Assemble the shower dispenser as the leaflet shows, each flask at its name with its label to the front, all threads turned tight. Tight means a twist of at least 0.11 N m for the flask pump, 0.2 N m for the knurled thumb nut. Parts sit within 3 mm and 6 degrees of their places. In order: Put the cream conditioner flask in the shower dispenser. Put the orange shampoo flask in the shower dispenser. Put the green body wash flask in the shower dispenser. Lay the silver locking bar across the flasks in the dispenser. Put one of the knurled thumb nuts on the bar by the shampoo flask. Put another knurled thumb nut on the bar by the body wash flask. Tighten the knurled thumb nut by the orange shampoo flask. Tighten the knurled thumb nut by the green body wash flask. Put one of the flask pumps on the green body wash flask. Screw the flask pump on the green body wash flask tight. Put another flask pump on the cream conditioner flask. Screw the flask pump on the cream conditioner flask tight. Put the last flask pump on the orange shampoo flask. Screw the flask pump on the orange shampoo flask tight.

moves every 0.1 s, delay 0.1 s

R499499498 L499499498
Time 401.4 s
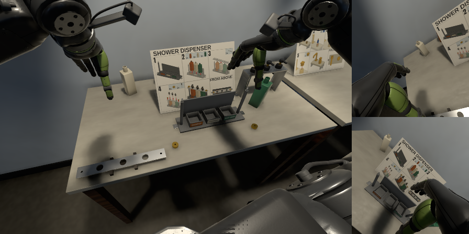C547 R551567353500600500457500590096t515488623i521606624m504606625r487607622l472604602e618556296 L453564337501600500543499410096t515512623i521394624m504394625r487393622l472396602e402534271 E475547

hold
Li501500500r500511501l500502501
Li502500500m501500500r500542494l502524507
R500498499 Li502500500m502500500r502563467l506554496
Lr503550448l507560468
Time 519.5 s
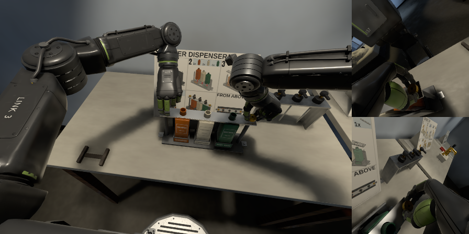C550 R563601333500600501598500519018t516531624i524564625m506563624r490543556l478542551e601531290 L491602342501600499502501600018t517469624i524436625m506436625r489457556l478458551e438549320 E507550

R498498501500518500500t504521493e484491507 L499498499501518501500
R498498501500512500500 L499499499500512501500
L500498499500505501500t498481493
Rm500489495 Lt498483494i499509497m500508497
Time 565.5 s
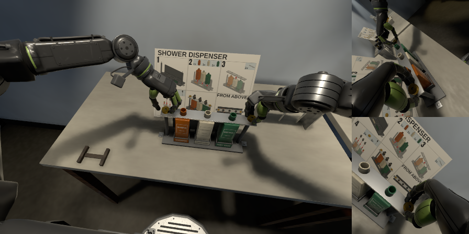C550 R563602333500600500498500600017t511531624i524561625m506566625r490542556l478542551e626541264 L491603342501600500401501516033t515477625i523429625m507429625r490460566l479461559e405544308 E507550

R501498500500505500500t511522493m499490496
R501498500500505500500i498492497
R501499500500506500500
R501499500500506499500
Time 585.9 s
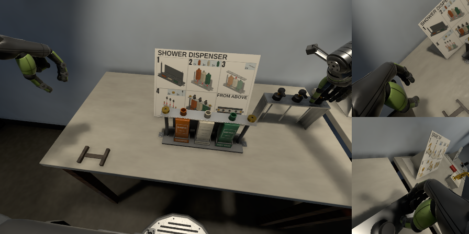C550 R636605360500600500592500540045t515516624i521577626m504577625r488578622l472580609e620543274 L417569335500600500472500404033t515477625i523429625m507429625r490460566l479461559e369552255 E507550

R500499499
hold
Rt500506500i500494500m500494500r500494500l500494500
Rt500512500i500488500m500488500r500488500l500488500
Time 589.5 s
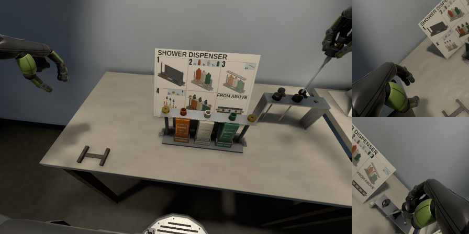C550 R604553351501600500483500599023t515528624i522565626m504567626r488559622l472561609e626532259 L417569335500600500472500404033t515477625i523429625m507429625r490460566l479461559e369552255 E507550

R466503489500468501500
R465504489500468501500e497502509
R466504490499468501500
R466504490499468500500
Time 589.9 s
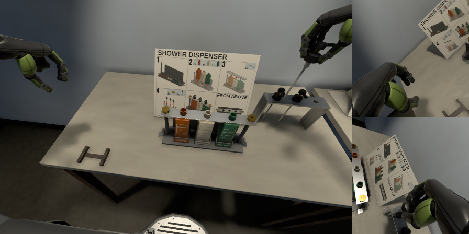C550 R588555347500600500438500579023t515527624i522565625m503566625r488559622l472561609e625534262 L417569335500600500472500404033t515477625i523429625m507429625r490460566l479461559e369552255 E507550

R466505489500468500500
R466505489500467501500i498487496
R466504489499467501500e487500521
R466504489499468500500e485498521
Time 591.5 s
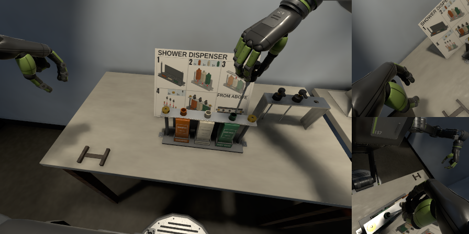C550 R549561334500600500408500460023t515527624i521565626m504566625r488559622l472561609e606536288 L417569335500600500472500404033t515477625i523429625m507429625r490460566l479461559e369552255 E507550

R501499499
R502499499
hold
hold
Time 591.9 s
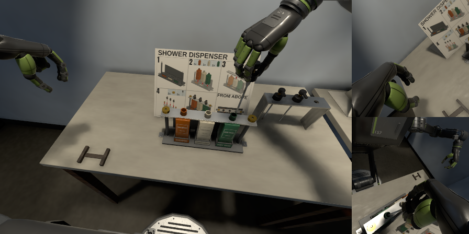C550 R549561335500600500408500460023t515528624i522565626m504566625r488559622l472561609e606536288 L417569335500600500472500404033t515477625i523429625m507429625r490460566l479461559e369552255 E507550

hold
R499507499
R498517499
R499527498
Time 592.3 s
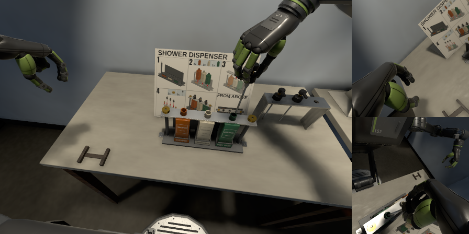C550 R548563335500600500408500460023t515528624i522565626m504566625r488559622l472561609e606536288 L417569335500600500472500404033t515477625i523429625m507429625r490460566l479461559e369552255 E507550

R501533498
R502537498e507514497
R502538498
R502538498
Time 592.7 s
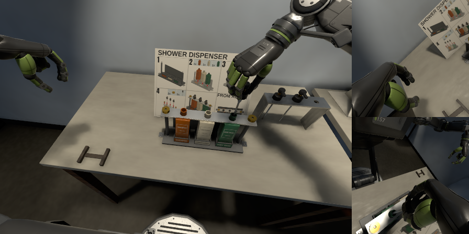C550 R548578334500600500408500460023t515528624i522565626m504566625r488559622l472561609e609543287 L417569335500600500472500404033t515477625i523429625m507429625r490460566l479461559e369552255 E507550

R501537498
R501531498
R501522499
R501512499t503523493m500491497
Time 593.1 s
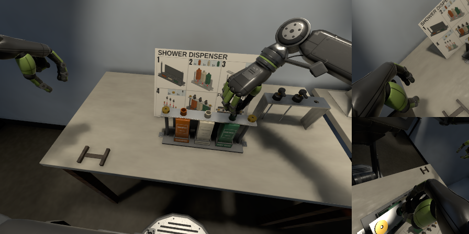C550 R548593334500600500408500460023t515528624i522565626m504566625r488559622l472561609e611551286 L417569335500600500472500404033t515477625i523429625m507429625r490460566l479461559e369552255 E507550

hold
hold
hold
R502500499
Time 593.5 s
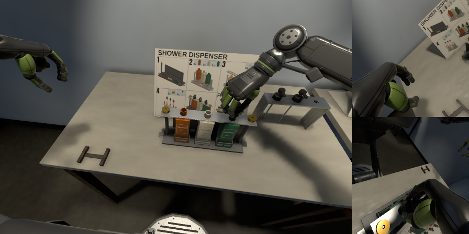C550 R548595334500600500408500460023t515527624i522565626m503566625r488559622l472561609e611552286 L417569335500600500472500404033t515477625i523429625m507429625r490460566l479461559e369552255 E507550

R503502499t502522493i498486496
R503504499
R501505499
R501505499e499498501
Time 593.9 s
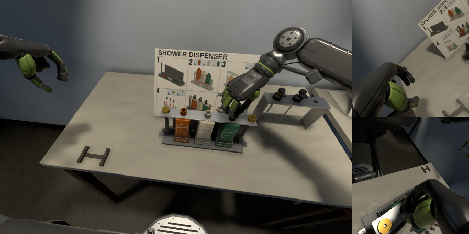C550 R549597334500600500408500460023t515527624i521565626m503566625r488559622l472561609e611553286 L417569335500600500472500404033t515477625i523429625m507429625r490460566l479461559e369552255 E507550

R501504499t502521494i499486496m501492497e500499500
R501504499e500502500
R501505498
R501505499t502520494
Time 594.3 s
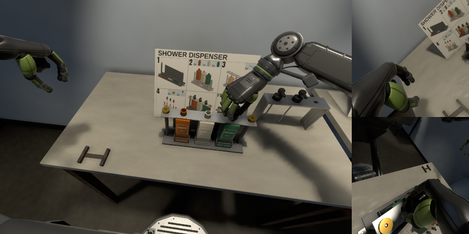C550 R549600334500600500408500460023t515527624i520565626m503566625r488559622l472561609e611553286 L417569335500600500472500404033t515477625i523429625m507429625r490460566l479461559e369552255 E507550

R501499499i500487496
hold
hold
hold
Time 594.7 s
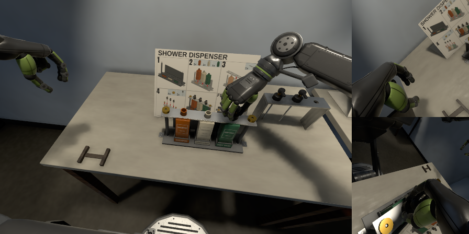C550 R549600334500600500408500460023t515527624i521565626m504566625r488559622l472561609e611554286 L417569335500600500472500404033t515477625i523429625m507429625r490460566l479461559e369552255 E507550

hold
hold
R501500499500522500500
R501501499501544499500t501521493
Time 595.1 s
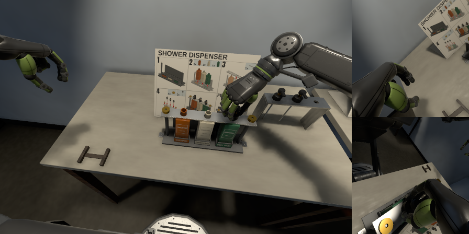C550 R549600334500600500406500465023t515527624i521565626m504566625r488559622l472561609e611554286 L417569335500600500472500404033t515477625i523429625m507429625r490460566l479461559e369552255 E507550

R501501498501551500500e526491468
R501501498501551500500
R501500499501546500500e514482477
R500500499501540501500t502522493i499486495
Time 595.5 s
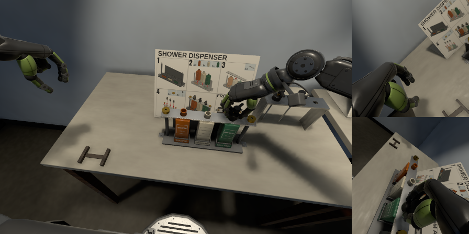C550 R549600335501600500407501538023t515527624i521565626m504566625r488559622l472561609e622551274 L417569335500600500472500404033t515477625i523429625m507429625r490460566l479461559e369552255 E507550

R500500499500537501500
R501500498500537500500t502523492
R501500498500537499500t502524492e498498503
R500500499500538500500i499485495m501491497
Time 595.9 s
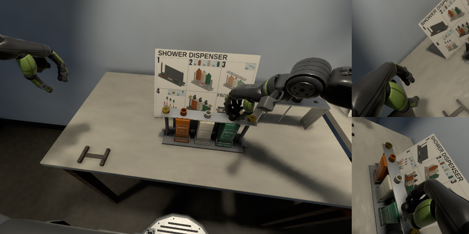C550 R549600334500600500442500582023t515528624i521565625m504566625r488559622l472561609e624545269 L417569335500600500472500404033t515477625i523429625m507429625r490460566l479461559e369552255 E507550

R500500499500541500500t503524492
R500500499500545500500
R500500500500549500500
R500500500500551500500e466490537
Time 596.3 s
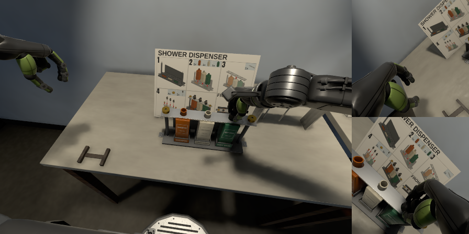C550 R548600335500600500503500600023t515527624i522565625m504566625r488559622l472561609e619544276 L417569335500600500472500404033t515477625i523429625m507429625r490460566l479461559e369552255 E507550

R501500500500553499500
R501499499500554499500e459492535
R500500499500553500500e455480529
R501499499500552500500e453467521
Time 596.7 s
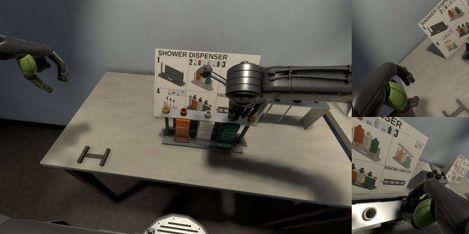C550 R548600335500600501574500568023t515528624i522565625m504566625r488559622l472561609e604541291 L417569335500600500472500404033t515477625i523429625m507429625r490460566l479461559e369552255 E507550

R502498499500535499500e468474511
R501499499500514500500
hold
hold
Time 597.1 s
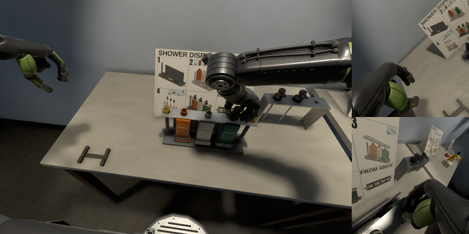C550 R549600335500600500595500532023t515527624i522565625m504566625r488559622l472561609e591531296 L418569335500600500472500404033t515477625i523429625m507429625r490460566l479461559e370552255 E507550

hold
R500499499t502520494i499487496m500492497
Rt501509498i499495499m500497499e497496500
R501498499t500499500i500501500m500501500r500501500l500501500
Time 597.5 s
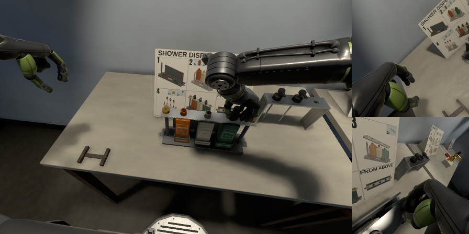C550 R549600335500600500595500532023t515527624i522565625m504566625r488559622l472561609e591532296 L417569335500600500472500404033t515477625i523429625m507429625r490460566l479461559e369552255 E507550

Rt500497500i500503500m500503500r500503500l500503500e497493499
Rt500496500i500504500m500505500r500505500l500505500
Rt500487500i500513500m500510500r500513500l500516500
Rt500489500i500511500m500510500
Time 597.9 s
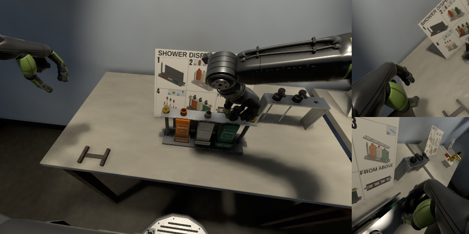C550 R549600335500600500595500532032t515523624i521570626m504571625r488563622l472566609e590529296 L418569335500600500472500404033t515477625i523429625m507429625r490460566l479461559e369552255 E507550

Rt500493500i500507500m500506500r500510500l501513500
Rt500499500r500508500
Rr500506500
hold
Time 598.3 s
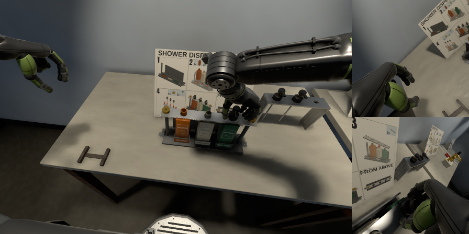C550 R549600335500600500595500532050t515514624i521579626m504579625r488577622l473581610e590529296 L418569335500600500472500404033t515477625i523429625m507429625r490460566l479461559e369552255 E507550

R501496499
R501493499e496493499
R501488499e497489497
R500482498
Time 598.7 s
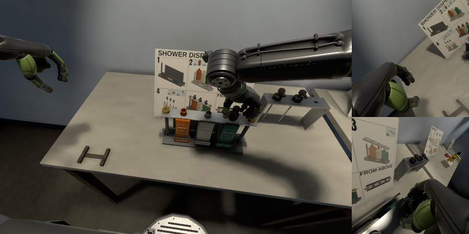C550 R549598335500600500595500532049t515515624i521579626m504579625r487579622l473582610e590528296 L417569335500600500472500404033t515477625i523429625m507429625r490460566l479461559e369552255 E507550

R501479498e498486494
R501479499e495480492
R501483499500492500500e500483491
R501488499500482500500e509490490
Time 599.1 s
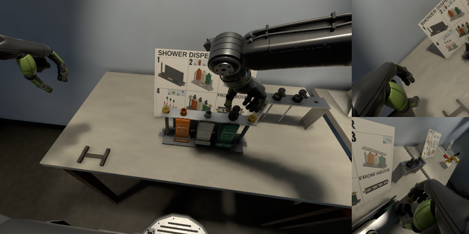C550 R548590335500600500594500533049t515515624i521579626m504579625r487579622l473582610e589521293 L417569335500600500472500404033t515477625i523429625m507429625r490460566l479461559e369552255 E507550

R501493499499467500500e522497485
R501497498499453500500e537508480
R501499497500446501500
R501499497500445501500
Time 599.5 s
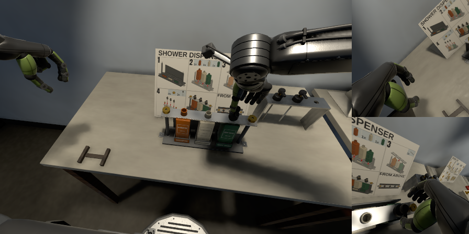C550 R549588335500600499561500579049t515515624i521579626m504579625r488579622l473582610e599520286 L418569335500600500472500404033t515477625i523429625m507429625r490460566l479461559e370552255 E507550

R501500498500447500500e540518468
R501500498500449500500
R500500498500453501500
R501500499500457501500
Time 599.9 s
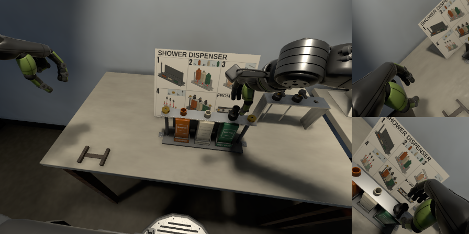C550 R548588334501600499487501599049t515515624i521579626m504579625r488579622l473582610e616528273 L417569335500600500472500404033t515477625i523429625m507429625r490460566l479461559e369552255 E507550

R502501499500460501500
R502505499500461501500e508514494
R501510499499462501500e505521502
R501512499500462501500e502534510
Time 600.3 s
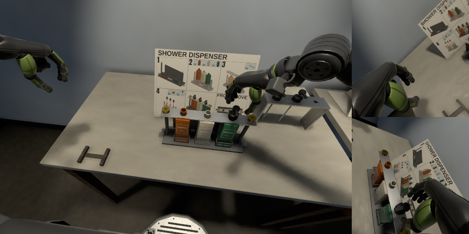C550 R548589334501600500432501573049t515515624i521579626m504579625r488579622l473582610e622535268 L417569335500600500472500404033t515477625i523429625m507429625r490460566l479461559e369552255 E507550

R502516499500458500500e498544516
R502519499500453500500e491547522
R501518499500450500500e483534528
R501514499500447500500
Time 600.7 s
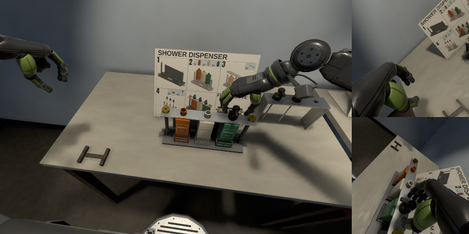C550 R549597334501600500401501517049t515515624i521579626m504579625r488579622l473582610e621552275 L417569335500600500472500404033t515477625i523429625m507429625r490460566l479461559e369551255 E507550

R500507499500457501500
R500503499500479500500
R501500498
hold
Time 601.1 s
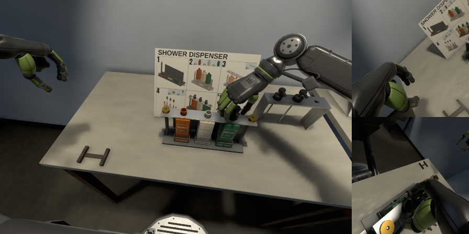C550 R549600334500600500405500468049t515515624i521579626m504579625r488579622l473582610e613558284 L417569335500600500472500404033t515477625i523429625m507429625r490460566l479461559e369552255 E507550

R502499499500500500500
hold
hold
R500499499500502500500t500513500i500488500m500488500r500488500l500490500
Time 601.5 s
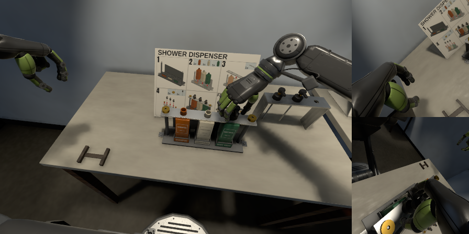C550 R549600334500600500405500468049t515515624i521579626m504579625r488579622l473582610e613557285 L417568335500600500472500404033t515477625i523429625m507429625r490460566l479461559e369552255 E507550

R501499498500503500500
R501499498500504500500t500512500i500486500m500487500r500487500l500491499
R501499499500505500500m500494500r500494500l500490499
R501500499501508500500t501504499i499496499m500498499r500494500
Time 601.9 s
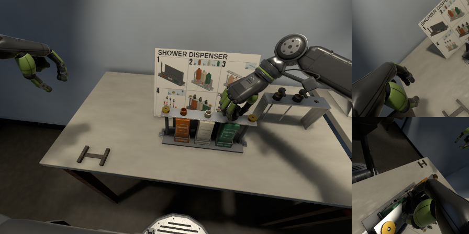C550 R549600334500600500404500473026t514525625i522566626m504567626r487566622l473570609e613557284 L417568335500600500472500404033t515477625i523429625m507429625r490460566l479461559e369552255 E507550

R501500499501515500500t502517495i499492497m501496498l500494500
R501500499500530500500t503521493i499491496m501495497e516496481
R501500499500543500500i499490497
R501499498501546500500t503522493i499485496m500491497r500498500l500498500
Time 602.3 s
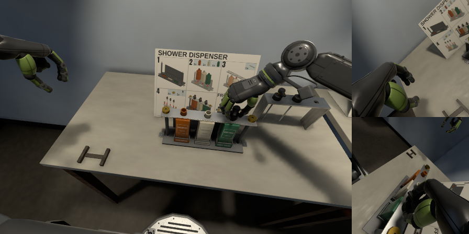C550 R549601334501600500400501507024t515528624i521567626m504568626r487561622l473563609e618558279 L417569335500600500472500404033t515477625i523429625m507429625r490460566l479461559e369552255 E507550

R500499498501545500500t503525492i499482495m500489497e513488480
R500499499501543500500t503528490i499481494m500488497
R500499500501540500500
R499499499500540500500t503527490i499483494m501490496
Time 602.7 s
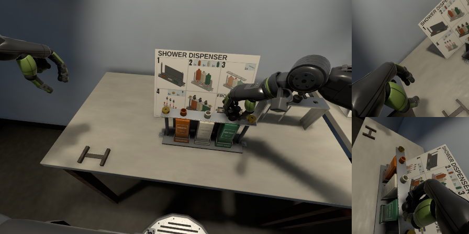C550 R549601334501600500425501567023t515528624i521566626m503567626r487559622l472561609e624553270 L417569335500600500472500404033t515477625i523429625m507429625r490460566l479461559e369552255 E507550

R500499499500542500500t503525491i499484495
R500499500500543500500t502524492i499485496m501491497
R500499500501546500500t502523493
R500499500501549500500t502522493
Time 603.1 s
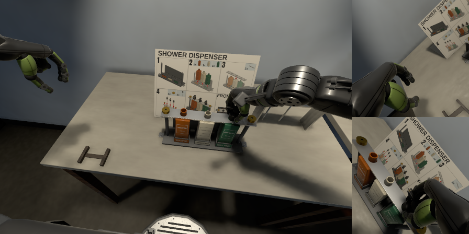C550 R548601335500600499479501598023t515528624i521566626m504567626r487559622l472561609e622551273 L417569335500600500472500404033t515477625i523429625m507429625r490460566l479461559e369552255 E507550

R500499500500550500500t502521493i499486495
R501499500500550500500t502520494e464498537
R501499500500550500500i499487496m501491497e462490534
R501499499500550499500e460476530
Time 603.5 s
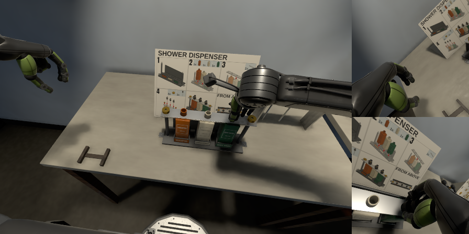C550 R548601335499600500552500585023t515528624i521566626m504567626r487559622l472561609e611551287 L417569335500600500472500404033t515477625i523429625m507429625r490460566l479461559e369552255 E507550

R501499499500550499500t502521493e458463524
R501498499500548500500e460461517
R502498499500531500500e474476509
hold
